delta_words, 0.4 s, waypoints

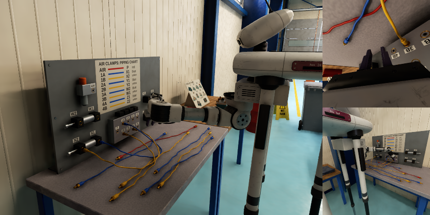R -73 475 1437, -22 86 46, -91 -1 -42, 26. Base. Camera 1443, 0 24 97, 100 -1 0

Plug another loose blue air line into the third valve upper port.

R right 49 down 7 away 31 cw 25 tipright 1 B500501500
